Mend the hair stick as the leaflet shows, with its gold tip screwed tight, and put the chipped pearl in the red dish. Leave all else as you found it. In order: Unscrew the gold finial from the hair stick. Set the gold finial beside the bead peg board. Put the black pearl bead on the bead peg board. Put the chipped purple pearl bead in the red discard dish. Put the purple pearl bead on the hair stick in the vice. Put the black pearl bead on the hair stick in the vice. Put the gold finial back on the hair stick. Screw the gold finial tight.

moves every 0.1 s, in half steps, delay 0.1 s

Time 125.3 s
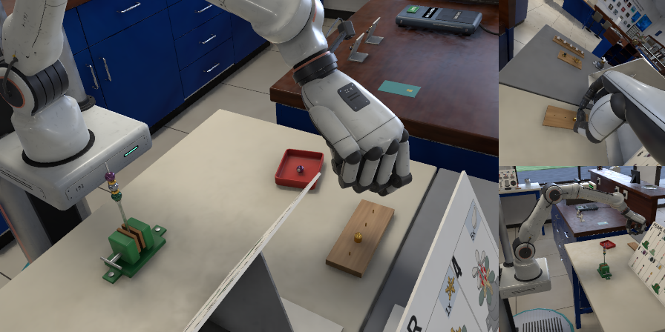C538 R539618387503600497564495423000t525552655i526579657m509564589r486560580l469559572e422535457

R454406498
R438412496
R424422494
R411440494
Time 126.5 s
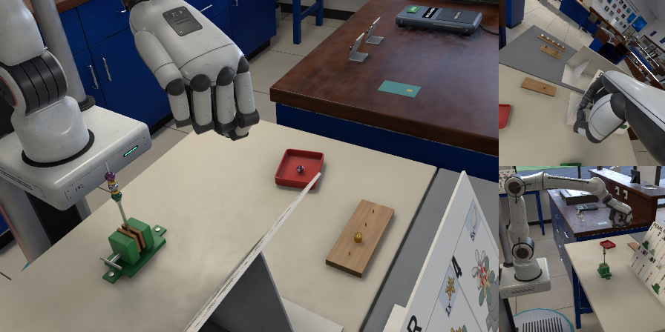C538 R484590384504600496564495424000t525552655i526579657m509564589r486560580l469559572e381519476

R391504493
R395504493
R395506493
R407508495
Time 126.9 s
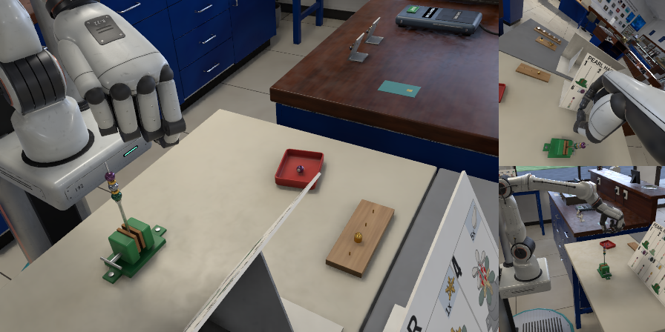C538 R461590383504600496564495424000t525552655i526579657m509564589r486560580l469559572e370520487

R422510495
R438514496
R453518497
R473518498
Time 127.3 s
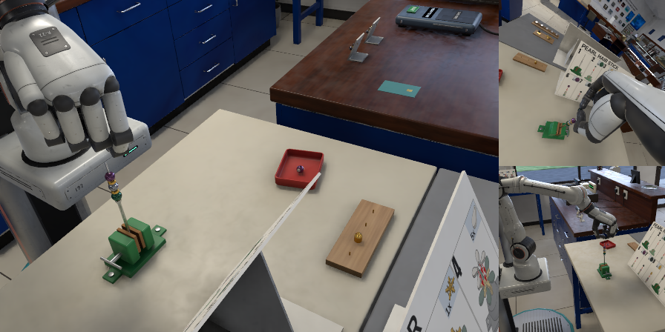C538 R445592383504600496564495424000t525552655i526579657m509564589r486560580l469559572e367521496

R488514498
R496508499
hold
hold
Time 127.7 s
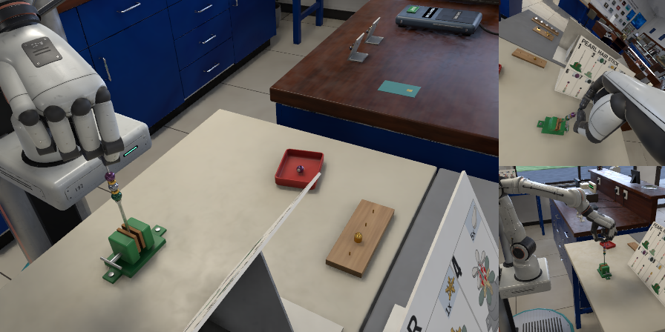C538 R443595383503600497564496424000t525552655i526579657m509564589r486560580l469559572e367522497

hold
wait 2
R500502500
hold
hold
